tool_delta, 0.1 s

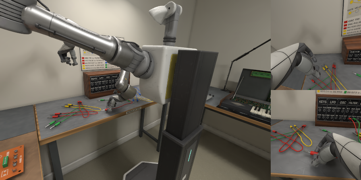R -179 431 790, -47 85 -24, -45 0 89, 0, tips 18 40 121, 19 62 123, 7 48 68, -11 46 60. L -398 117 780, 9 96 25, 93 0 -36, 5, tips 17 -35 122, 19 -66 123, 7 -47 80, -11 -43 71. Base. Camera 451, 2 32 95, 100 -6 0

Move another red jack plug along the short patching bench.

R495498509500500500500t502526487i506475484m500500500r500499501 L500500500500500500499t500499500i500501500m500500500r500500500
